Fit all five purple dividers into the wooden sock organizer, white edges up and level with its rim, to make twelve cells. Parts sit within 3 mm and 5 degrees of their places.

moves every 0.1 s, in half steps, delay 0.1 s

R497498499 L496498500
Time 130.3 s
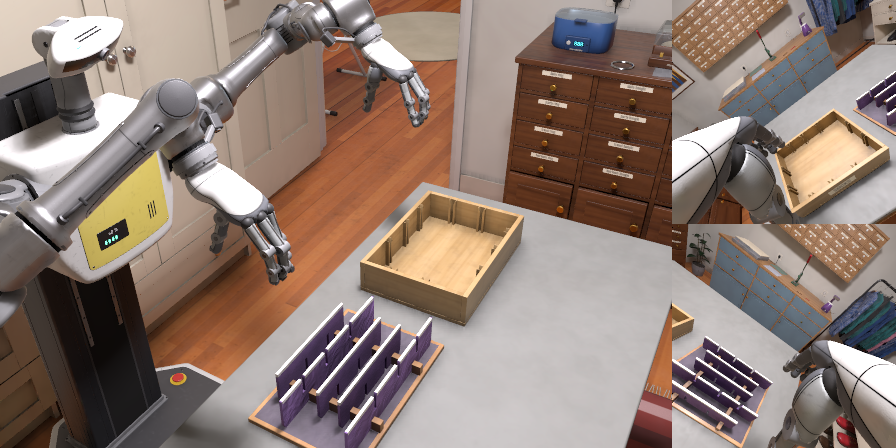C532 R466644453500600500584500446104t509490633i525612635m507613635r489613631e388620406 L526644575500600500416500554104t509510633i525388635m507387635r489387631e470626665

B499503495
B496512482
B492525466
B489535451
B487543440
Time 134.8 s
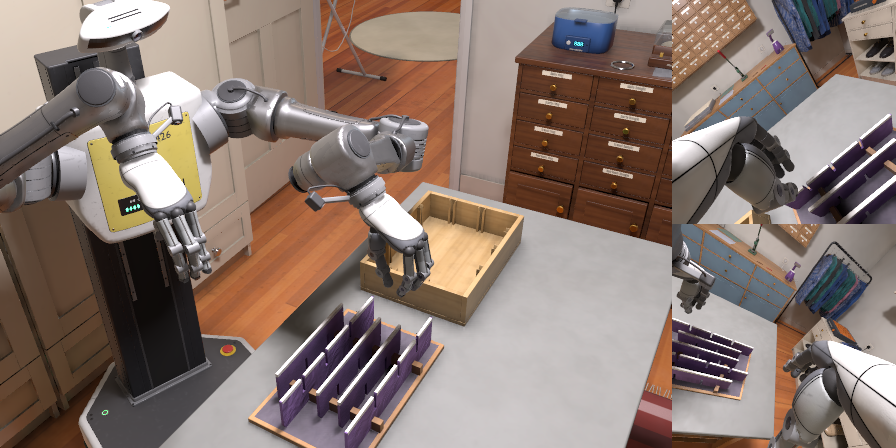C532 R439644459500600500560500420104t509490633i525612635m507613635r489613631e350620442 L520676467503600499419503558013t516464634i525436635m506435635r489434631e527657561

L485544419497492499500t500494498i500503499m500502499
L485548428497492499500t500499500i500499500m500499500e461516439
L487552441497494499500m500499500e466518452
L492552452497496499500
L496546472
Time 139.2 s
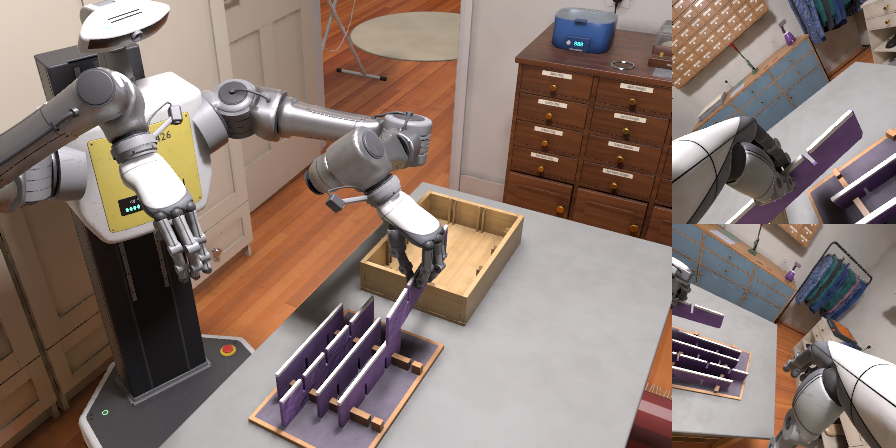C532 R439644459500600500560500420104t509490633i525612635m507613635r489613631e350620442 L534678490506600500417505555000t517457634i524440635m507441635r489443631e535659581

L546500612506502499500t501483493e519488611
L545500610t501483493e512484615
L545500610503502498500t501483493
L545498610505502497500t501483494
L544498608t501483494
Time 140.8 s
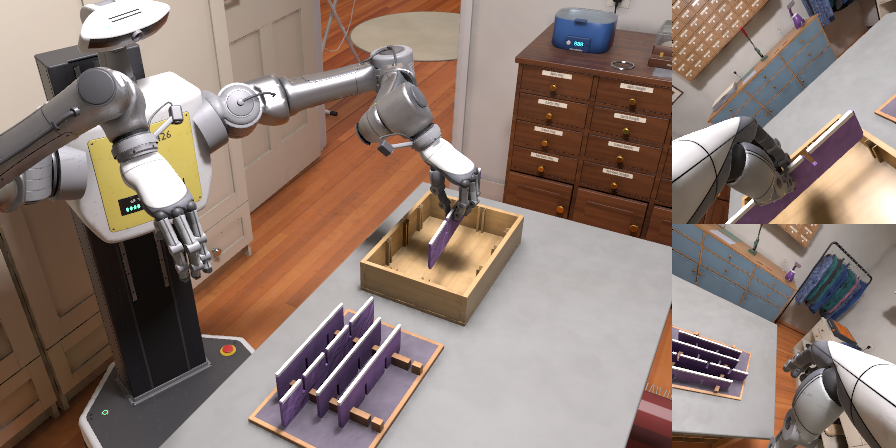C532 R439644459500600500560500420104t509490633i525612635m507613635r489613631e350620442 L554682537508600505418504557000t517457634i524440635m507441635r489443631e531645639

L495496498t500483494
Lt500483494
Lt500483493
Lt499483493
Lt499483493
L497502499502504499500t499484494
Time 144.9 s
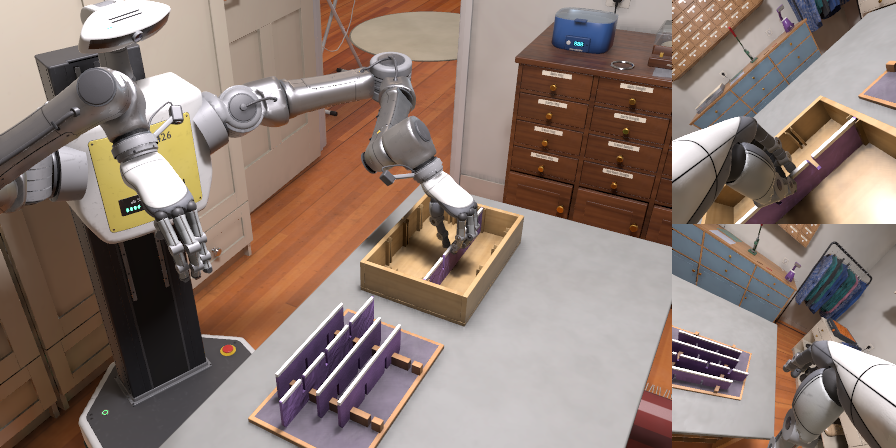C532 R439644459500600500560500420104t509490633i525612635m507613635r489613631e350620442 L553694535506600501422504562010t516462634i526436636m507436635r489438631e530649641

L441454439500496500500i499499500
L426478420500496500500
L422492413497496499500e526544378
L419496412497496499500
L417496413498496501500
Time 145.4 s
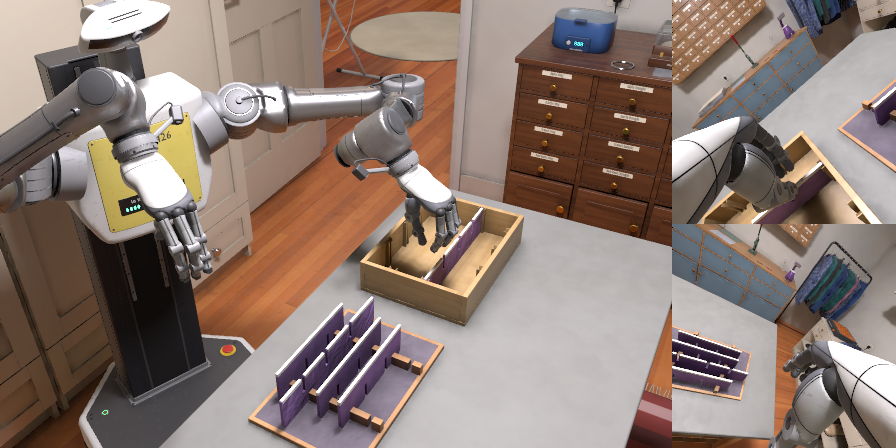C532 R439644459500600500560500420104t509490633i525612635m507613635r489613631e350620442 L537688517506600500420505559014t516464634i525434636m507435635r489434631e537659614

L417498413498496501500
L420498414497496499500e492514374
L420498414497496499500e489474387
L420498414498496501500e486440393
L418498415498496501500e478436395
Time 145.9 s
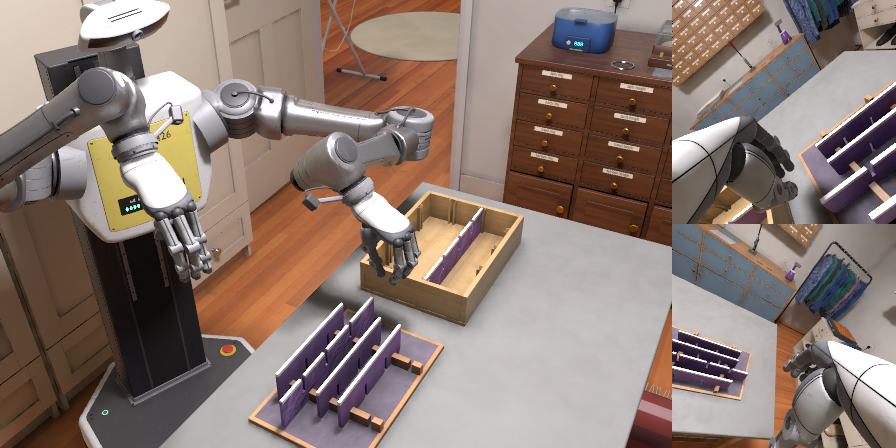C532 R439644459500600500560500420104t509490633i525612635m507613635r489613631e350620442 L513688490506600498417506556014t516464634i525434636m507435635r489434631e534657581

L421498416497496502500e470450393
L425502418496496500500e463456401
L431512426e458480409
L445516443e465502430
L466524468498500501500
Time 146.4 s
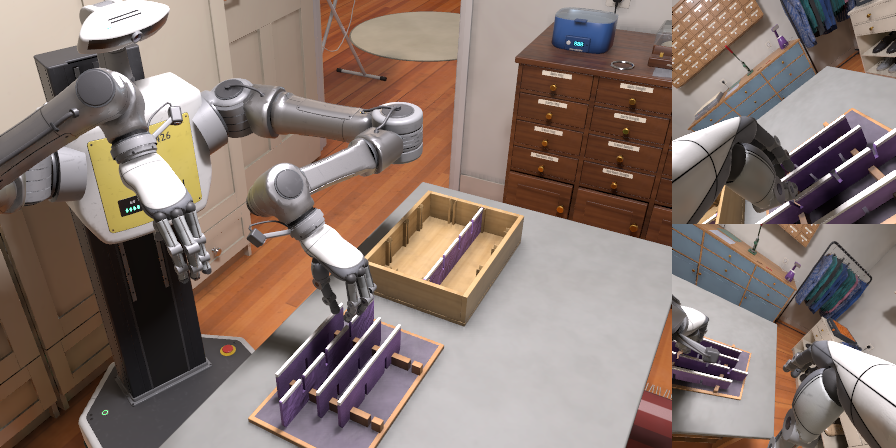C532 R439643459500600500560500420104t509490633i525612635m507613635r489613631e350619442 L495690471506600497416506553014t516464634i525434636m507435635r489434631e524648555

L483524486
hold
L499502503
hold
hold
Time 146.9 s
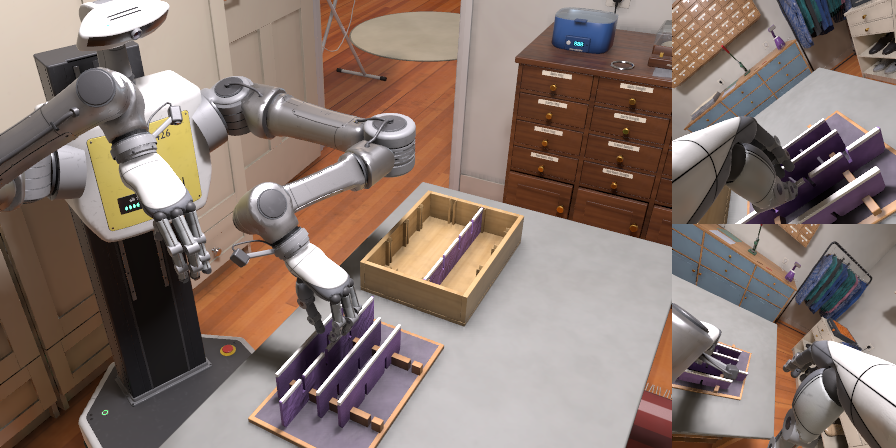C532 R439644459500600500560500420104t509490633i525612635m507613635r489613631e350620442 L492694467506600497415506553014t516464634i525434636m507435635r489434631e523650553

hold
hold
L502498503
hold
L502498503
hold
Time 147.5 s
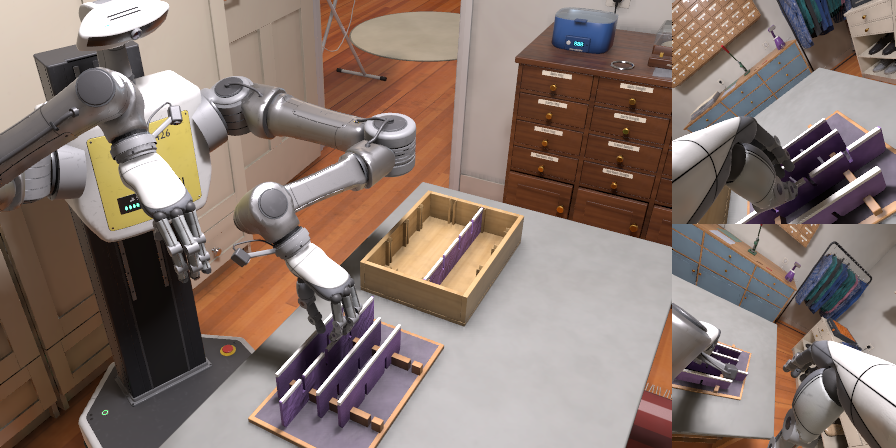C532 R439644459500600500560500420104t509490633i525612635m507613635r489613631e350620442 L492694468505600497415506553014t516464634i525434636m507435635r489434631e523650553

hold
L498518501
L500538500
L501544502
L499540503
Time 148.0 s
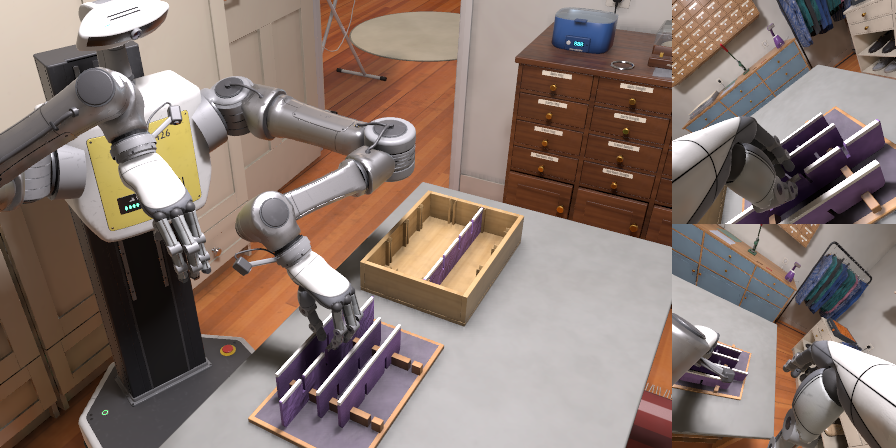C532 R439644459500600500560500420104t509490633i525612635m507613635r489613631e350620442 L492701467506600497415506553014t516464634i525434636m507435635r489434631e523655553

L499524503
hold
hold
hold
L498498501t501496500i500504500m500503500r500503500
L498500501t501494500i500505500m500505500r500505500
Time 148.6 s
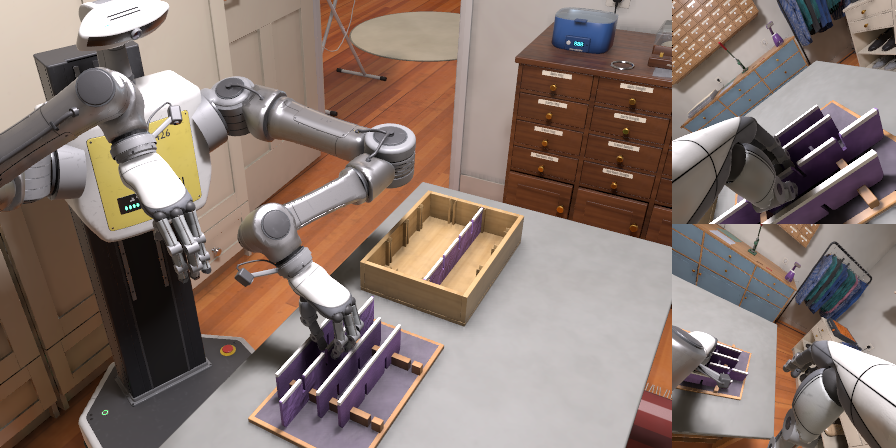C532 R439644459500600500560500420104t509490633i525612635m507613635r489613631e350620442 L492704467505600497415506553010t516463634i525436636m507436635r489436631e523657553

Li500506500r500505500
L499500503t501495500i500506500m500505500r500505500
Lt501495500i500506500m500505500r500505500
L499494503t500499500i500502500m500501500r500505500
L499476503t501492497i499505498m500501499r500501499e500480496
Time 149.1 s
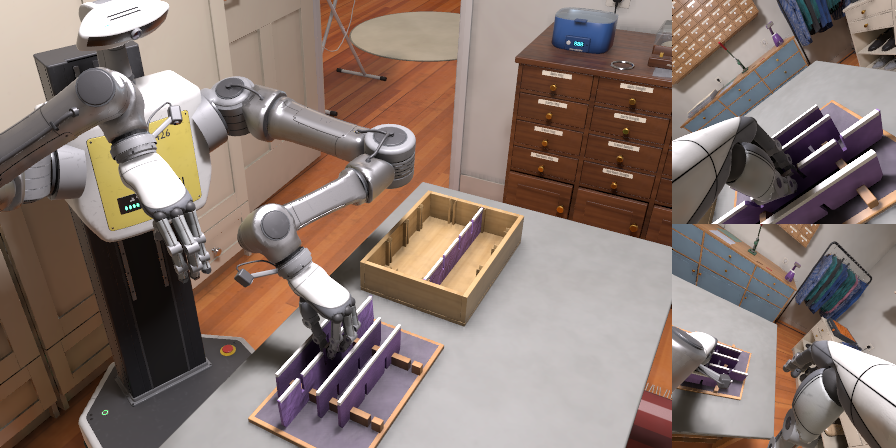C532 R439644459500600500560500420104t509490633i525612635m507613635r489613631e350620442 L492703467505600497415506553003t517460635i525442636m507441636r488442632e523657553

L499454503t502484494i498507496m499502498r500503499
L499424503t502479491i498510495m499504497
L502404508t502481493r500502499e504426507
L517404534500508500500t502481493i498512495m500505498r500503499e518412540
L533416559503520501500t502482493e534432577
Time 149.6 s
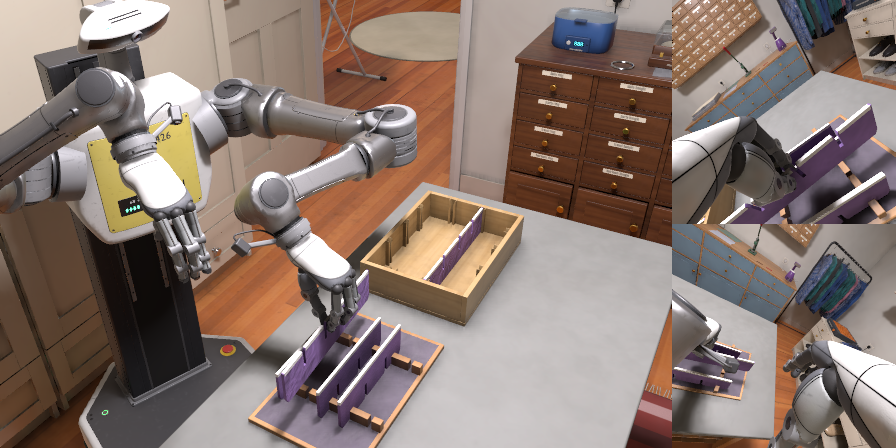C532 R438644458500600500560500420104t509490633i525612635m507613635r489613631e350620442 L494682472506600496418507557000t517457634i525441636m506441635r488442632e525641557

L541448569503540501500t502482493
L539478565502560499500t502482493e545504621
L536494560502568499500t501482493e541522626
L532498558502570499500t501482493e529514626
L531500556502570499500t501482493e516500619
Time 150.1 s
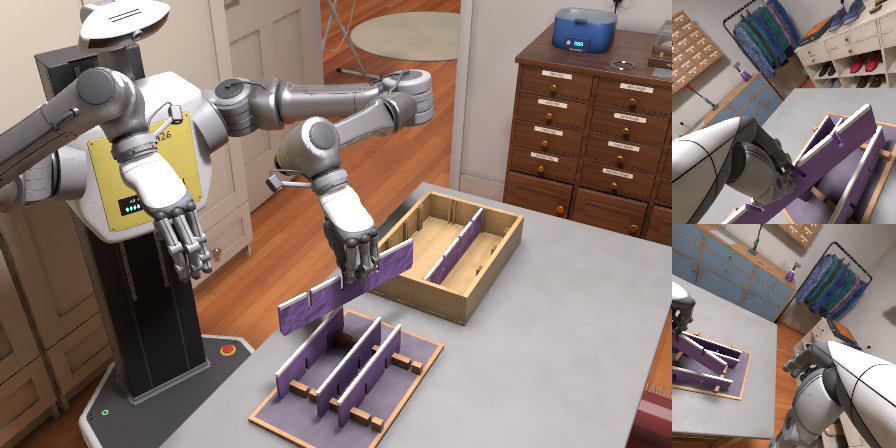C532 R439644459500600500560500420104t509490633i525612635m507613635r489613631e350620442 L504678488505600496462506592000t517457634i525441636m506442635r488443632e536638589

L530500554502570499500t501482493e508494612
L530498554500570500500t501482493e499484601
L533498555500570500500t501482493
L533500555502570499500t501482493r500503499
L532500553502570499500t501482493
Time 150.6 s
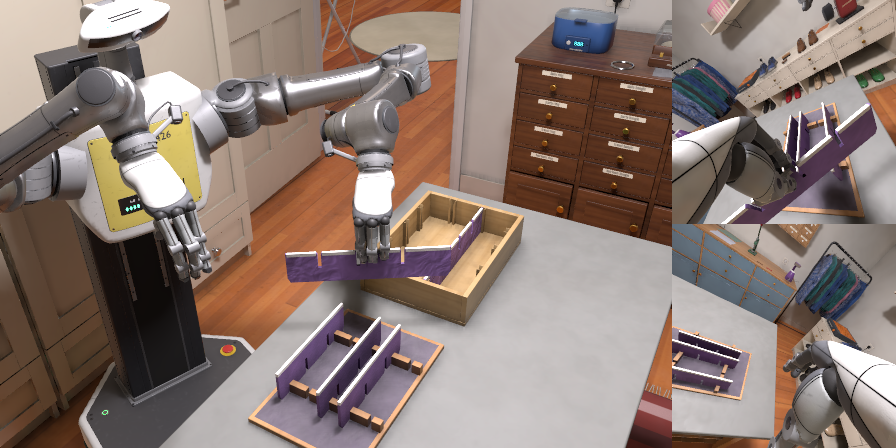C532 R439644459500600500560500420104t509490633i525612635m507613635r489613631e350620442 L513678503503600495527504596000t517457634i525441636m506442635r488443632e535634615

L531498551500570500500t501482493
L531498551500570500500t501482493
L530498554499570498500t501482493r501504498
L528498555500570500500t501482493
L530498554502572499500t501482493
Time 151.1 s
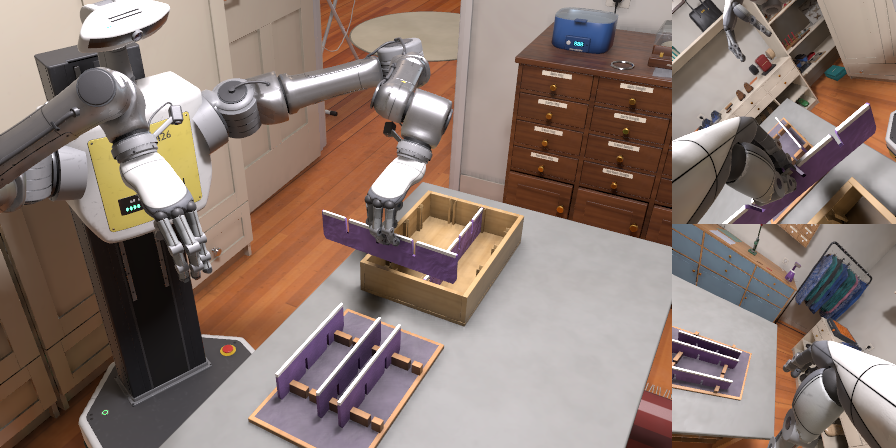C532 R439644459500600500560500420104t509490633i525612635m507613635r489613631e350620442 L521677516500600492576505565000t517457634i525441636m506442635r489443631e535635620

L529500552502572499500t501482493r500502499
L529500552502570499500t501482493
L529502552502570499500t501482493m500504498e506510465
L530500554502570499500t501482493e504500466
L530500554502570499500t501482493e504502466
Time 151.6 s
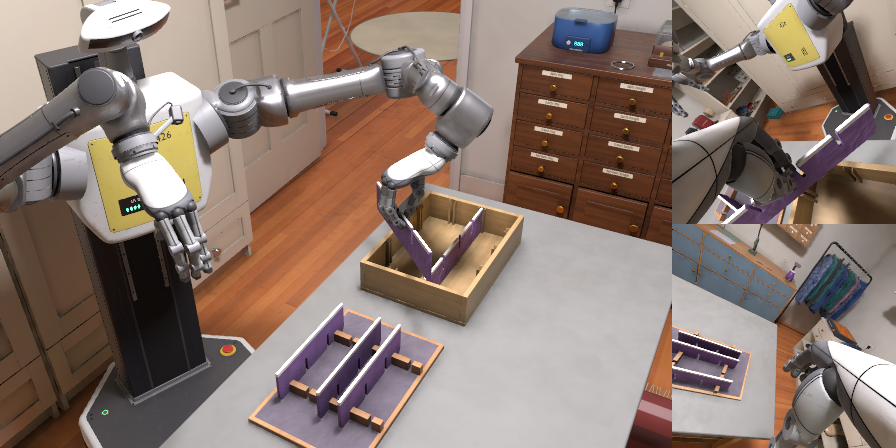C532 R439644459500600500560500420104t509490633i525612635m507613635r489613631e350620442 L530677530496600492600504505000t517457634i525441636m507442635r489443631e536638615

L529500552501570497500t501482493
L530502554501570497500t501482493e503502473
L536504560502564499500t501482493e496464489
L537506566502554499500t500482493e489432501
L528512555502532499500t500482493e490452510
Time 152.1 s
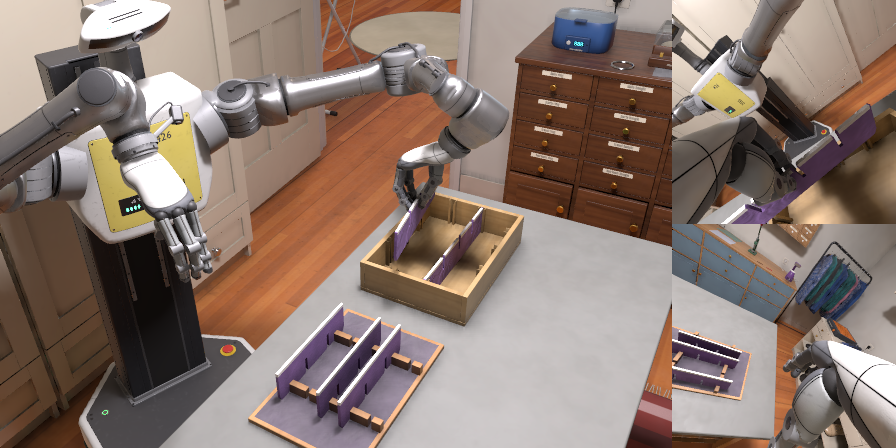C532 R439644459500600500560500420104t509490633i525612635m507613635r489613631e350620442 L539678546492599493585503447000t517457634i525441636m507442635r489443631e535630613

L520516539t500482493m499503499e496486509
L511512519t500482493
L501504506t500482493r500503498
Lt500482493m500504498
Lt500482493
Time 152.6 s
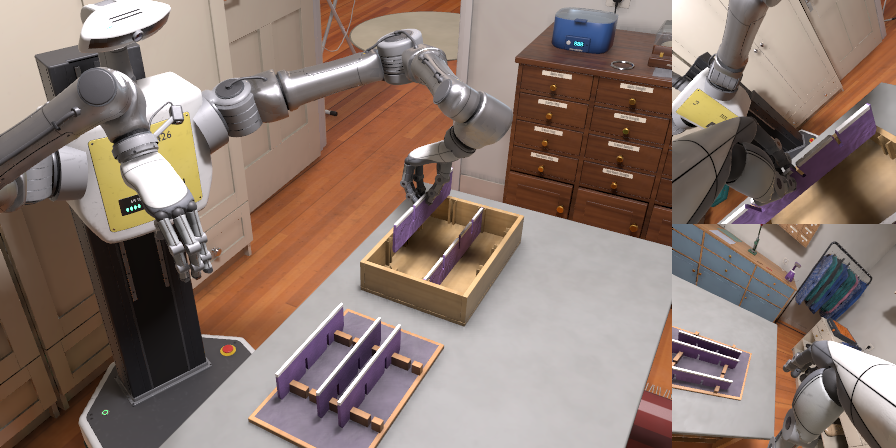C532 R439644459500600500560500420104t509490633i525612635m507613635r489613631e350620442 L542681551492600495582503443000t517457634i525441636m506442635r489443631e534628616

Lt500482493r500502499
Lt500482493
Lt500482493
Lt500482493
L495496498t500482493
Lt500482493
Lt500482493
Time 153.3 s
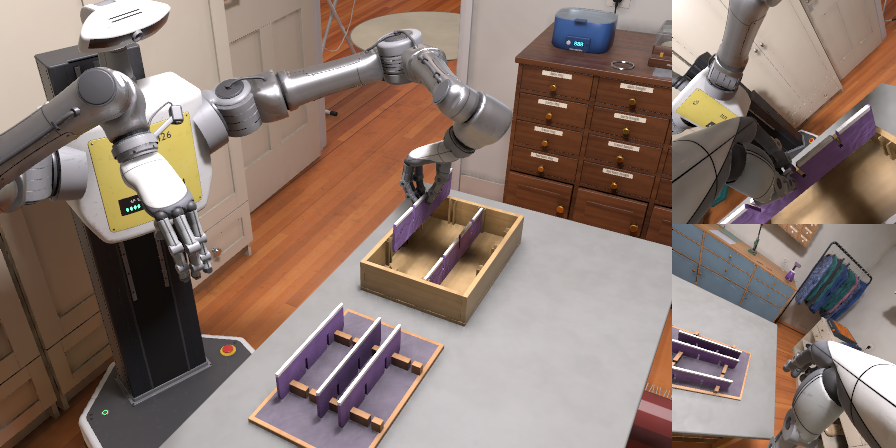C532 R439644459500600500560500420104t509490633i525612635m507613635r489613631e350620442 L542681551492600495582503443000t517457634i525441636m506442635r489443631e534628616

L498498501t500482493
L500502500500504500500t500482493m500503499
L503510498500508500500t500482493
L503516498499508498500t500482493
L500518500t500482493
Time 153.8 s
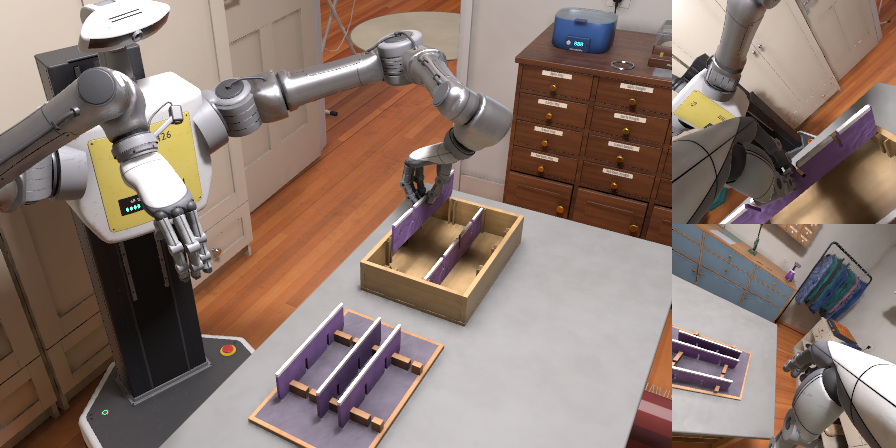C532 R439644459500600500560500420104t509490633i525612635m507613635r489613631e350620442 L543683551492600495580503440000t517457634i525441636m506442635r489443631e535630615

L498518501t500482493
L498520501t500482493
L498520501t500482493
L497520502t499482493
L497518502t499482493
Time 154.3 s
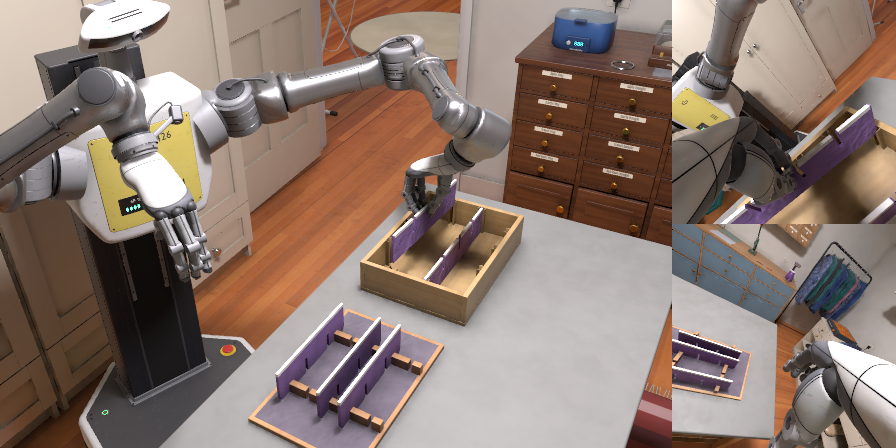C532 R439644459500600500560500420104t509490633i525612635m507613635r489613631e350620442 L543690551493600495580503440000t517457634i525441636m506441635r489443631e535632615

L500514504t499482493i498513495
L499512503502500499500t499482493
L496514500503500498500t499482493
L497516499507500496500t499482493
L496518497508500493500t499482493
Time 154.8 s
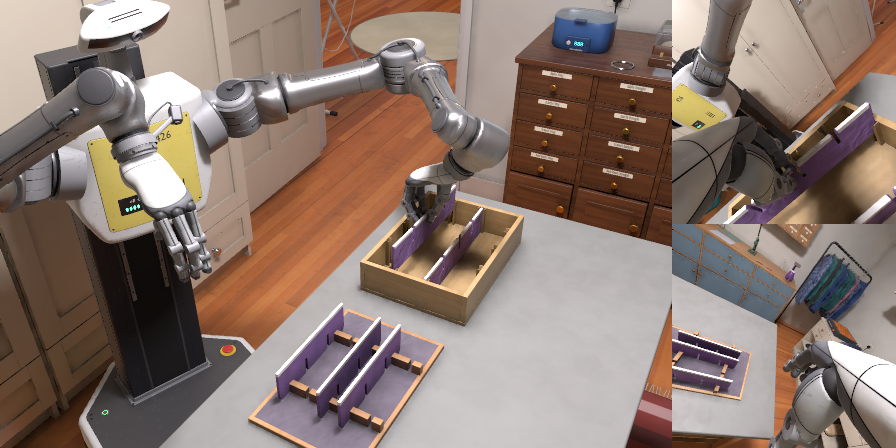C532 R439644459500600500560500420104t509490633i525612635m507613635r489613631e350620442 L543694551493600497580503440000t517458634i526441636m506442635r489443631e536634613

L496524497506500494500t499482493
L497528499505500497500t499482493
L498526501503500498500t499481493
L498526501t499481493r500501499
L498522501t499482493
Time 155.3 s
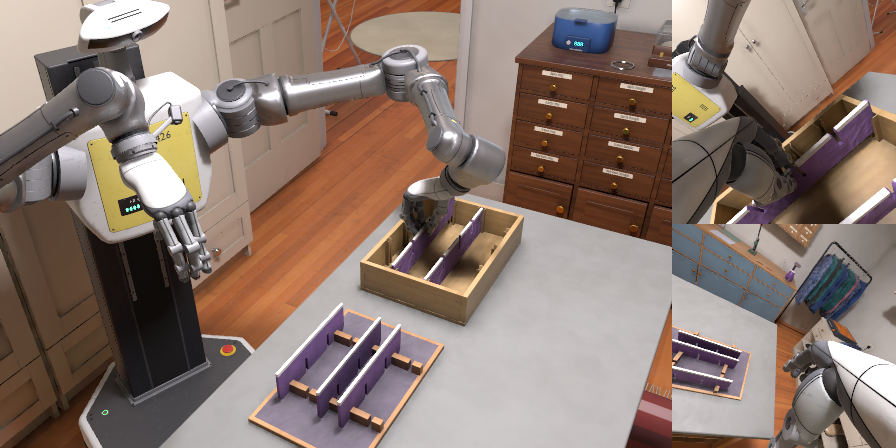C532 R439644459500600500560500420104t509490633i525612635m507613635r489613631e350620442 L543701550497600502580504440000t517458634i526442636m506442635r489443631e536637611

L498514501t499481493e501502490
L497506502t499481493
L496500500t499481493r500501500
Lt499482493r500501500
L498500501t499482493
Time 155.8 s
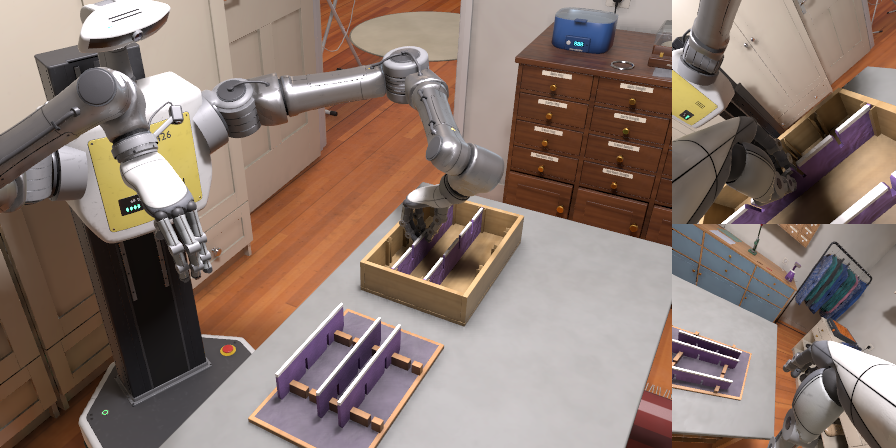C532 R439644459500600500560500420104t509490633i525612635m507613635r489613631e350620442 L543704550497600501580503440000t517458634i526441636m506442635r489443631e536637611

Lt499482493
Lt499482493
Lt499482493
Lt500491497i498507498m500502499
L497498499t500501500i500501500m500501500r500501500
L497496499i500499500m500499500r500499500
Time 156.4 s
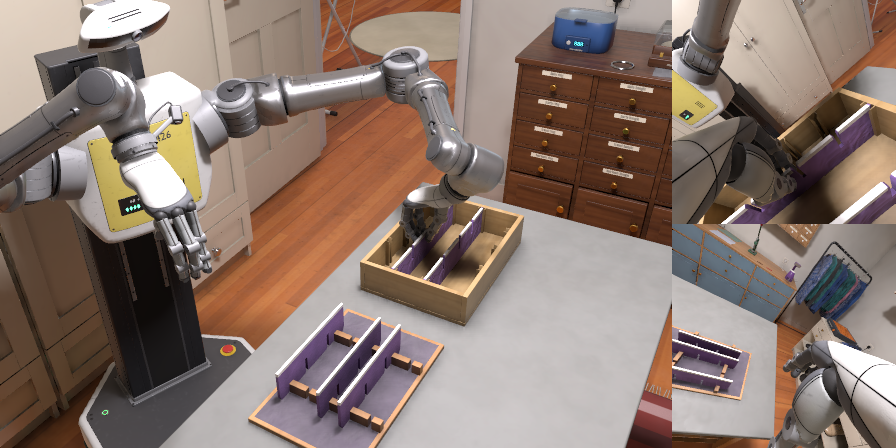C532 R439644459500600500560500420104t509490633i525612635m507613635r489613631e350620442 L543704550497600501580503440001t517459634i526441636m507442635r489443631e536637611

hold
L498486501t500500499i500499500m500498500r500498500
L498466501t500501500i500499500m500498500r500498500
L489446492502494499500t499504500i500495499m500495500r500494500
L475430472502482499500t499505500i500494499m500495500r500494500
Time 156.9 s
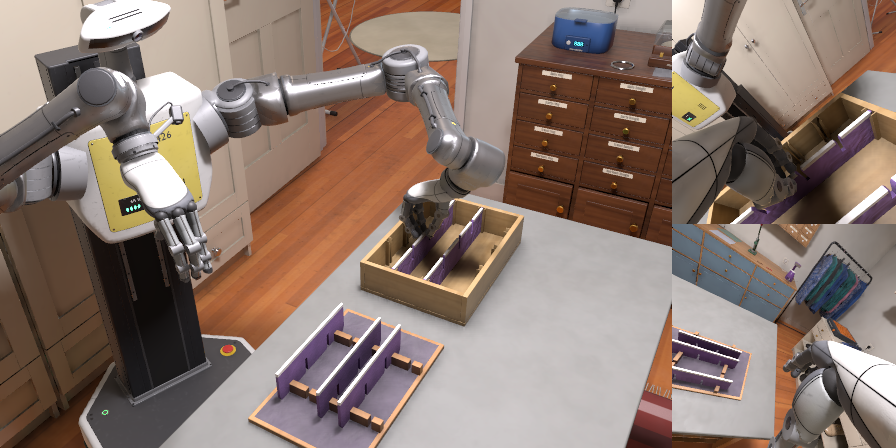C532 R439644459500600500560500420104t509490633i525612635m507613635r489613631e350620442 L542697550497600502581504442007t517461634i526438636m507439635r489440631e536635611

L465436458500464500500t499503500i499496499
L458462450500446500500r500497501
L457484448498434501500e498488501
L459494447498430501500e497490511
L458496450498428501500e497492515
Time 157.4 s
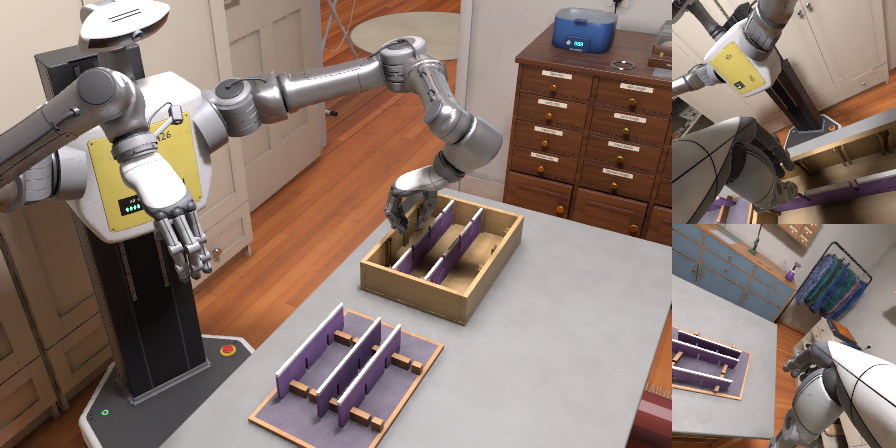C532 R439644459500600500560500420104t509490633i525612635m507613635r489613631e350620442 L532688536497600501599503488014t516464634i525434635m507435635r489434632e535630611

L458498450498428501500e497494523
L457498448498430501500e495490524
L457500448497430502500e495490524
L458500450496428500500e493488524
L458500450497428499500e493486520
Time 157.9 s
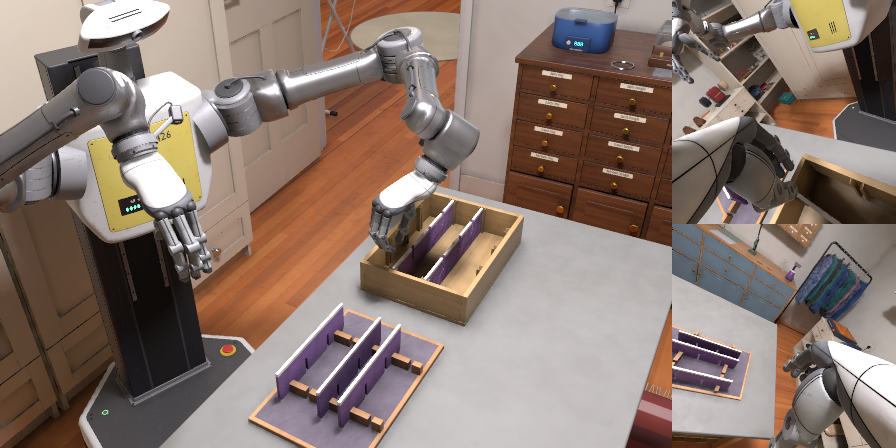C532 R439644459500600500560500420104t509490633i525612635m507613635r489613631e350620442 L520688520498600499582503558014t516464634i525434635m507435635r489434632e533627618

L458498450497428499500e493484513
L460498449497428499500e495482503
L457500448497430499500
L457500451496432500500
L457498451496434500500
